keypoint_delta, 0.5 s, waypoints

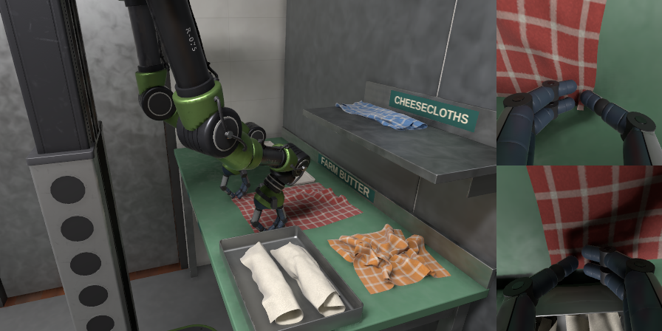R 55 578 865, 0 100 0, 95 0 31, 4, tips 0 -10 141, 12 11 144, -12 12 144. L -53 578 1101, 0 100 0, -93 0 -38, 5, tips 0 10 141, 12 -12 144, -12 -12 144. Base. Camera 1393, 0 39 92, 100 1 0

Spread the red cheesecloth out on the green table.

R499500500490499496512499504t500495503i500503502m500503502 L500500500494499498504499502t500504503i500498502m500499502 B500500500
